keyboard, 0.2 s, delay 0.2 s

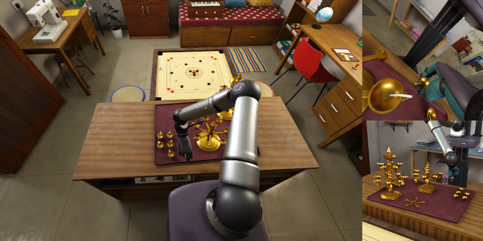R 37 849 368, 2 100 -6, 20 -7 -98, 12, tips 15 35 123, 23 63 125, 6 62 124, -10 42 56, -22 42 51. Base. Head -6 54. Camera 1710, 0 81 58, 100 0 0

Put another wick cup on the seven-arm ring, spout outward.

> d12 r8 s5 e14 x12
